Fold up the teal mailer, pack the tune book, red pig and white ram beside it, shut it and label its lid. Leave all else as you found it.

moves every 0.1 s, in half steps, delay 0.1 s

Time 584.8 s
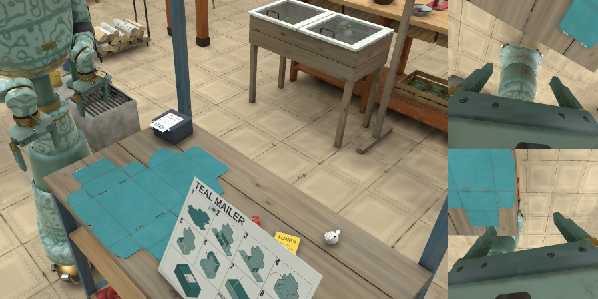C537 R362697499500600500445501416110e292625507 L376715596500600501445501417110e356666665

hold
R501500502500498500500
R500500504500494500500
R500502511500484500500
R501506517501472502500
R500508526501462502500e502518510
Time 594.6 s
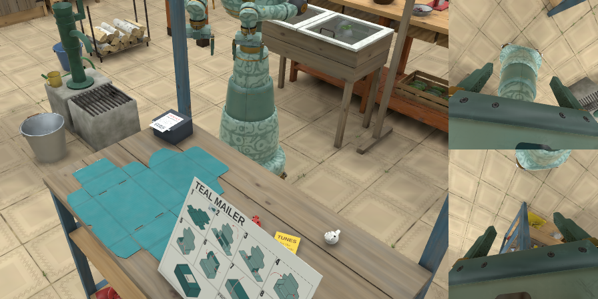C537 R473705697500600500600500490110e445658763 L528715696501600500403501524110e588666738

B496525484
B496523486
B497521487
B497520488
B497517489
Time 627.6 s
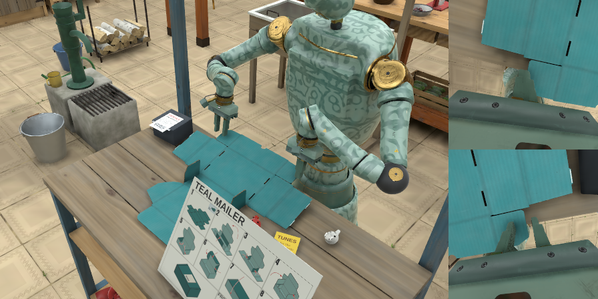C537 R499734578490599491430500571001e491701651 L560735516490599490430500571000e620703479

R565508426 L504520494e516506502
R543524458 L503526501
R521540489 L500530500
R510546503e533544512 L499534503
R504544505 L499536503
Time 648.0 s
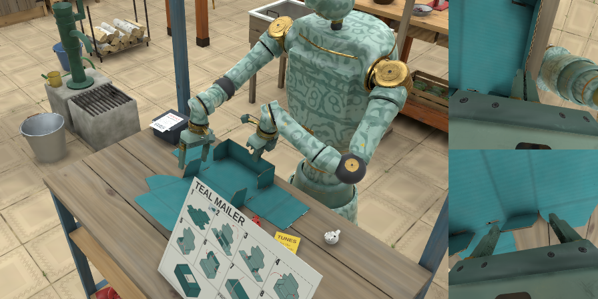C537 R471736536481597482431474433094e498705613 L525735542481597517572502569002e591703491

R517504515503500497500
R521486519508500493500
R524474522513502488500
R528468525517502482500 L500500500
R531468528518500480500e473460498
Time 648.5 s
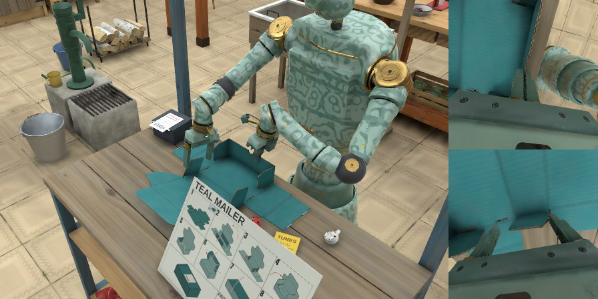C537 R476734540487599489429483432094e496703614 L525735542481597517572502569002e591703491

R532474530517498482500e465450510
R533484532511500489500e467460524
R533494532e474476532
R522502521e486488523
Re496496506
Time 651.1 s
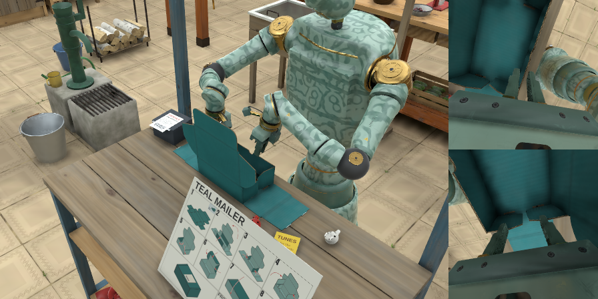C537 R490731555498600499427497432061e488695626 L529724535481597513559500581015e592692482

L538504424501448491500e558486461
L539510426499448492500e559486465
L539512426498446494500e561484469
L540512423498446494500e562486472
L540510423498448496500
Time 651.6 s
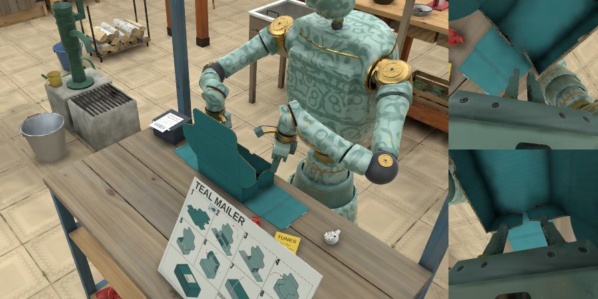C537 R490731555498600499427497432061e488695626 L541726513482598503511499599015e609688473

L538510424497448499500
L538510424497446499500
L538510424497446499500
L538510424498448501500
L539514426498448501500
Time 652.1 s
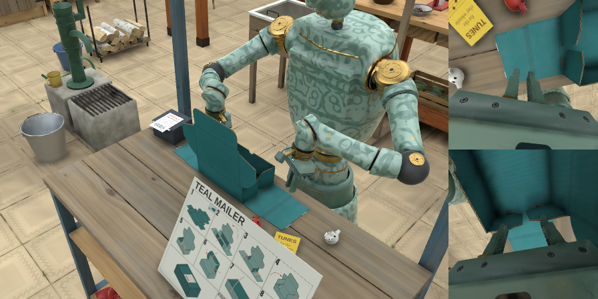C537 R490731555498600499427498432061e488695626 L552729492483598493460500592015e627684469

L537522427497450503500
L528546443497460503500
L519570462499472503500
L509576481498486501500
L502566495
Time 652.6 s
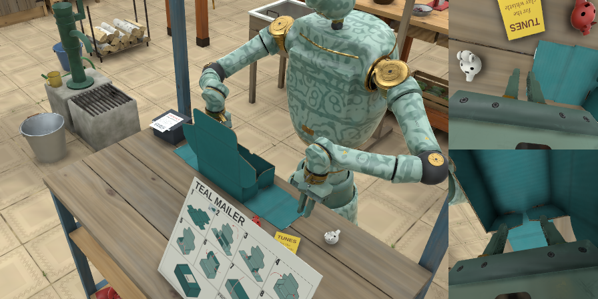C537 R490731555498600499427498432061e488695626 L559743478485598486432500574015e637687470

L498544501500500500500
L498522501
L498508501
hold
hold
L496502512500500500484
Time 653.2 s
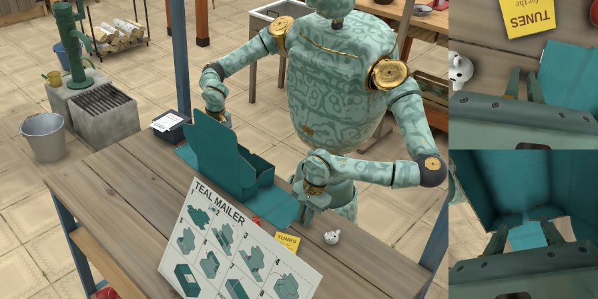C537 R490731555498600499427498432061e488695626 L559749478485598486432500573015e637689471

L493500525500498500500
L489500526
L489498520
L491486510
L493470505
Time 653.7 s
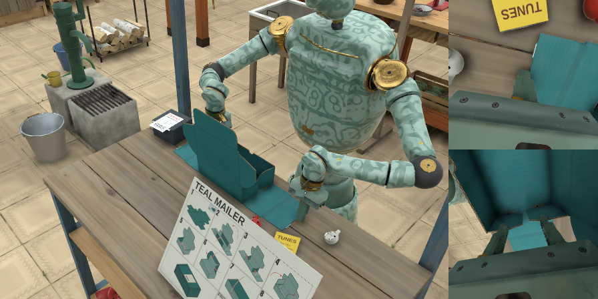C537 R490731555498600499427498432061e488695626 L557749483485598485431501573000e634690471

L492464507503500503500
L491466510507500508500
L487466512513502512500
L483464516519504516500
L479468522524504521500
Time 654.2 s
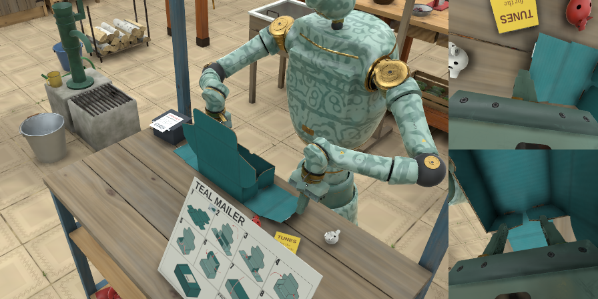C537 R490731555497600499427498432061e488695626 L556740484479597492432492573000e637686470

L475472528524504522500
L471478534524504522500
L464486539524504522500
L460500540522504523500
L464514539522502521500
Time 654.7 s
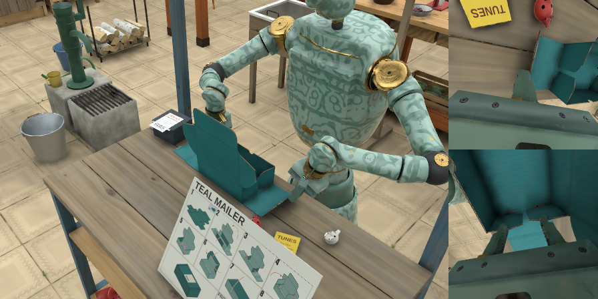C537 R490731555498600499427498432061e488695626 L548734492460591514439463570000e641688471

L476540527513502512500
L488562513503502501500e495540519
L494560507493500494500
L497542503491498493500
L495512504500500500500
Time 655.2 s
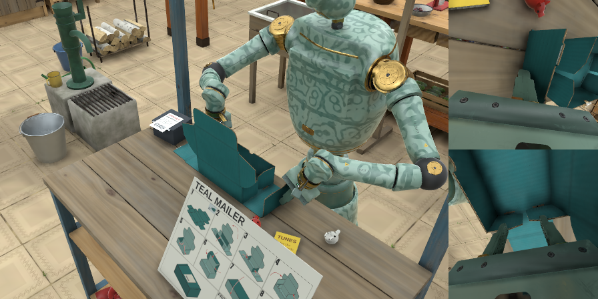C537 R490731555498600499427498432061e488695626 L544745497456588518442457569000e639696475

L493486509510502509500
L485464517520502518500
L479454522524504522500
L475454528528504525500
L472460531525502524500
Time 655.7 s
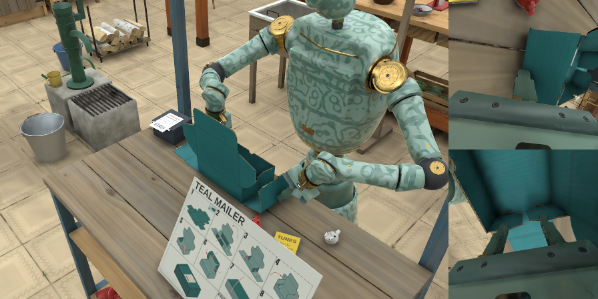C537 R490731555497600499427498432061e488695626 L541738500445578531450440563000e643695475

L481476521515502515500
hold
hold
hold
L509520490506500504540
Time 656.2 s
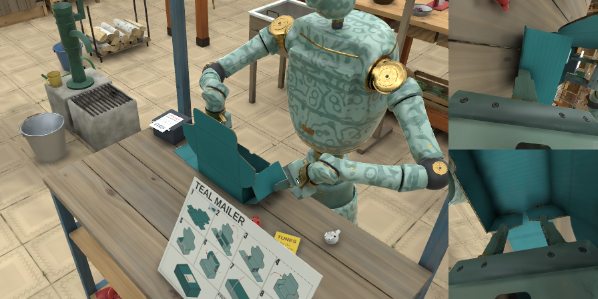C537 R490731555498600499427498432061e488695626 L538734503439569539457430557000e644695475

L518536480511502511540
L509532490511502511540
L495520509509502507532
L481512523506502504500
L474508532500502500500
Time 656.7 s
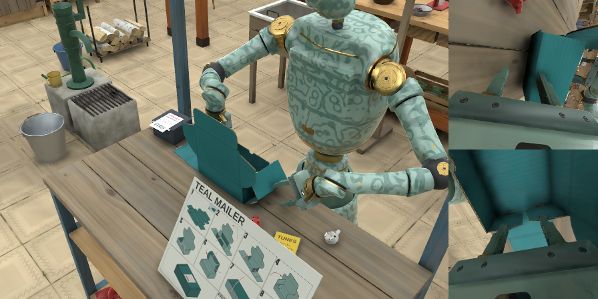C537 R490731555497600499427498432061e488695626 L540738501433560545464422550062e648698478

L473500535493500492500
L475488534487500484500
L474482532480500478500
L475478530475500476500
L475478528472498475500
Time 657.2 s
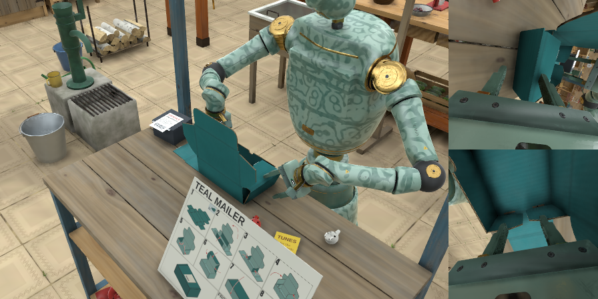C537 R490731555498600499427498432061e488695626 L533734509440570538456431557062e636698475

L471480529471496471500
L470486532468496470500
L468494533466496469500
L470500532468496470500
L474506526469496472500
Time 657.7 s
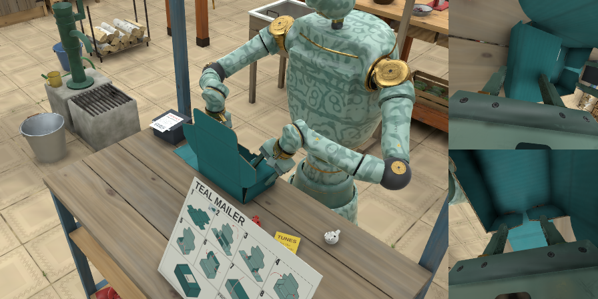C537 R490731555498600499427498432061e488695626 L526731517461591513439464571062e606692476

L483512511471494477500
L491518495472494484500
L492524486474496494500
L490528480474498500500
L491528478476498505500
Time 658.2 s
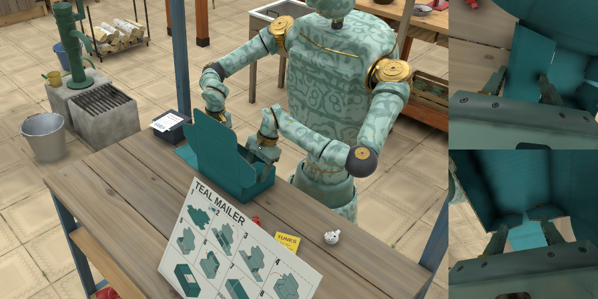C537 R490731555498600499427498432061e488695626 L522734518475596487432492573062e592688480

L491528473478498509500
L492528469481498512500
L492526469485498515500
L496524474488500513500
L499520481492500507500
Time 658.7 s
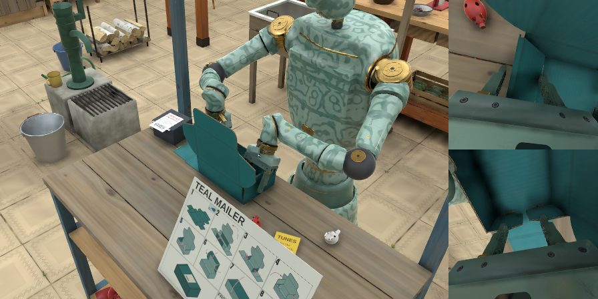C537 R490731555498600499427498432061e488695626 L520742510466588468431500573062e594693482

L500512489495500504500
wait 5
L498502501
hold
L499504498
L499502498
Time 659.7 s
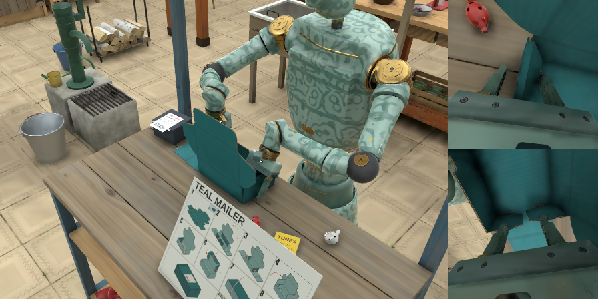C537 R490731555498600499427498432061e488695626 L520744509463586466432500573062e596694482

hold
L500502500500500500460
L501504497500500500460
L502508495500500500460
L500506496500500500482
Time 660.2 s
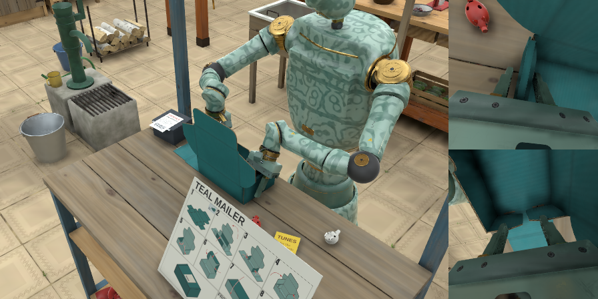C537 R490731555498600499427498432061e488695626 L520744509463586466432499573017e596695481

L500508496
hold
hold
L498516501
L498522501
L498528501
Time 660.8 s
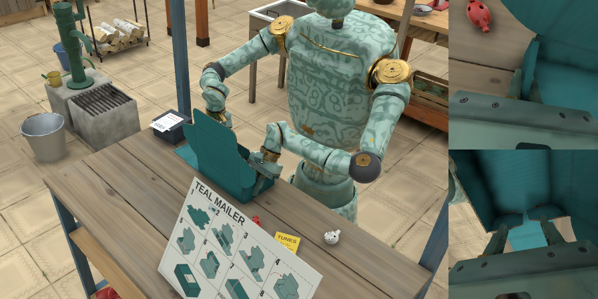C537 R490731556498600499427498432061e488695626 L521745508463586466432500573009e597695481

L498534501
L498534501
L498534501501498497508
hold
hold
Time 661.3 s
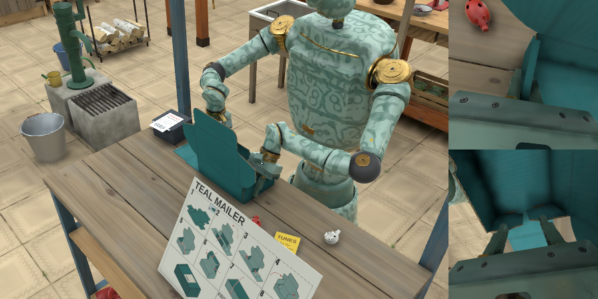C537 R490731556498600499427498432061e488695626 L521746508464587467432500573010e596695482

hold
hold
R494496502498506501460e500502504 L495512498497498503490
R487474505498514501460e488484507 L491500493
R466470507495530504460e486478514 L471498471
R450486514493544505500 L455498447
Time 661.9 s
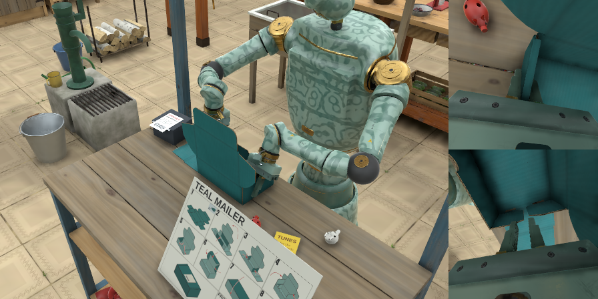C537 R487727557497600498419496442000e486692628 L518746505464587466431500573009e596695481

R442498517493552505500 L446500438499500503500
R442504517493552503500 L445500434
R440506516493552503500 L445500434
R440506518493552503500e501504519 L448500441
R443506519493552503500e502506516 L468500465
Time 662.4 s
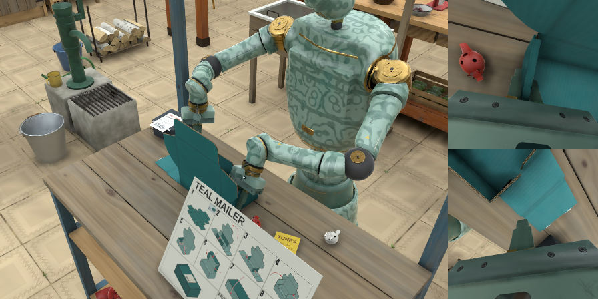C537 R470728562492600495401491488000e485691634 L503746488464587466431500573009e591691483

R443506519491552504500 L490500487
R444506516490552502500
R444504516490552502500
R442504517490552502500
R443506519489552500500
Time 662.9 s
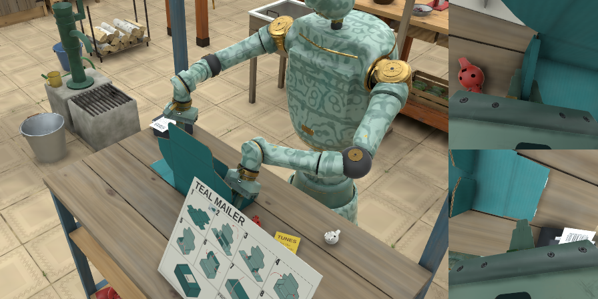C537 R454729566487599491408491539000e485691638 L502745487464587466431500573009e590691483

R443512519489550500500
R444520516489548500500
R458544513489540500500
R471566510492528501500
R485574506496514502500
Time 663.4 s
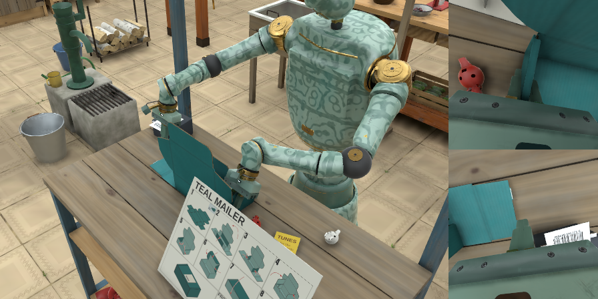C537 R441739571484598488432498573000e486694639 L502745487464587466431500573009e590691483

R496566502
R502544499
R504522498
hold
R502502499
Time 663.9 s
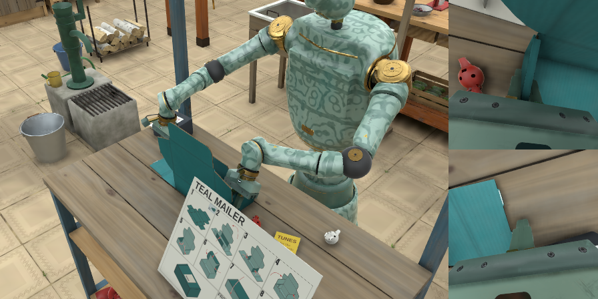C537 R440749571483598488433498574000e488698639 L502745487464587466431500573009e590691483

hold
hold
R501504502
R501506502
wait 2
R504504488
R505502476
R507502475
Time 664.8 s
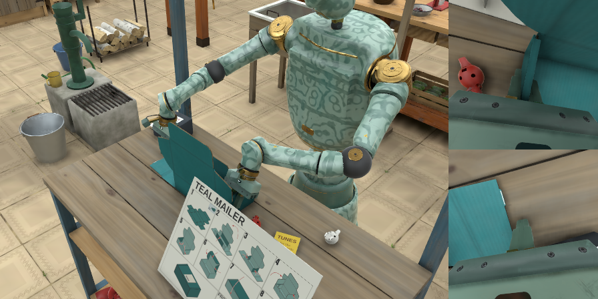C537 R441749569483598488433498574000e488698637 L502745487464587466431500573009e590691483

R509500481
R508488488
R506472493
R506464493497498497500
R508464493493498492500
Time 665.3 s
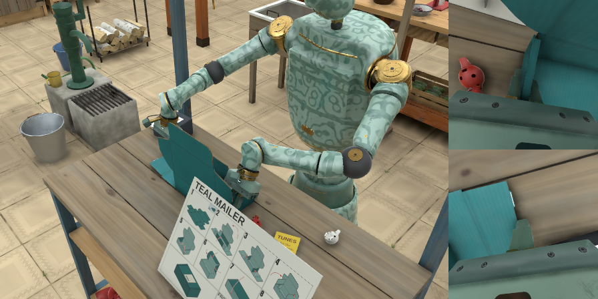C537 R442745566484598487432498574000e488696635 L502745486464587466431500573009e590691483

R511466489487498488500
R513466484482498483500
R519468479478496479500
R525472472476496478500
R530478468474498478500
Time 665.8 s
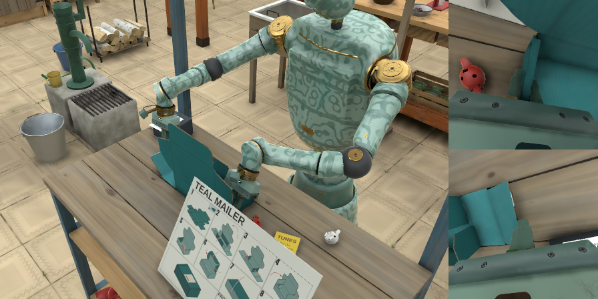C537 R446736562499596471432521570000e487694637 L502746486465587466431500573009e590691483

R534486462474498478500
R539502458476496478500
R536516461478496479500
R524542475487498488500
R511562489497500499500
